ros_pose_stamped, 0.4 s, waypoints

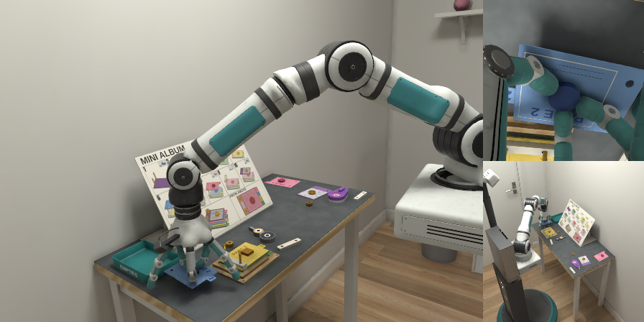R 547 456 836, 1 2 -100, 66 -76 -1, 23, tips 0 -21 133, 95 -31 142, 12 16 132, -11 14 132, -96 -31 142. Base. Camera -28 1002 1339, 58 -76 -29, -81 -58 -7
pose: {position: {x: 0.5465, y: 0.4563, z: 0.8365}, orientation: {x: -0.937, y: -0.350, z: -0.007, w: 0.006}}
gripper: {position: 0.0232}
thumb: {thumb_x: 0.0000, thumb_y: -0.0214, thumb_z: 0.1327}
index: {index_x: 0.0951, index_y: -0.0309, index_z: 0.1419}
middle: {middle_x: 0.0115, middle_y: 0.0159, middle_z: 0.1321}
ring: {ring_x: -0.0107, ring_y: 0.0143, ring_z: 0.1321}
little: {little_x: -0.0959, little_y: -0.0313, little_z: 0.1416}
base: {forward: 0.0000, left: 0.0000, turn_left: 0.000}

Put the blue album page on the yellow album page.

pose: {position: {x: 0.5361, y: 0.4365, z: 0.8965}, orientation: {x: -0.815, y: -0.576, z: -0.059, w: 0.009}}
gripper: {position: 0.0087}
thumb: {thumb_x: 0.0000, thumb_y: -0.0163, thumb_z: 0.1296}
index: {index_x: 0.0900, index_y: -0.0289, index_z: 0.1449}
middle: {middle_x: 0.0095, middle_y: 0.0125, middle_z: 0.1302}
ring: {ring_x: -0.0097, ring_y: 0.0126, ring_z: 0.1305}
little: {little_x: -0.0889, little_y: -0.0290, little_z: 0.1452}
base: {forward: -0.0006, left: 0.0002, turn_left: 0.000}
